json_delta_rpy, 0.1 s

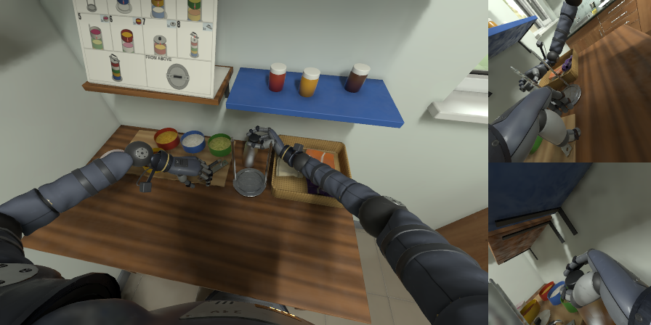R 654 62 168, -7 99 -15, 94 11 31, 24, tips 15 26 124, 23 61 124, 7 69 125, -10 43 55, -22 42 51. L 458 218 113, 6 -17 -98, -29 94 -18, 40, tips 15 -20 125, 21 -75 125, 4 -75 125, -13 -75 122, -28 -77 109. Base. Head 8 52. Camera 124 11 697, 61 9 -79, 14 -99 0

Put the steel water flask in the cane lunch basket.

{"right": {"position": {"x": 1.1, "y": -2.4, "z": -0.7}, "grip": 0.48, "thumb": {"thumb_x": 0.0, "thumb_y": -1.4, "thumb_z": 0.2}, "index": {"index_x": 0.0, "index_y": 5.3, "index_z": 0.1}, "middle": {"middle_x": -0.5, "middle_y": 1.9, "middle_z": 0.2}, "ring": {"ring_x": 0.0, "ring_y": -0.1, "ring_z": 1.7}, "little": {"little_x": 0.5, "little_y": -0.6, "little_z": 2.1}}}
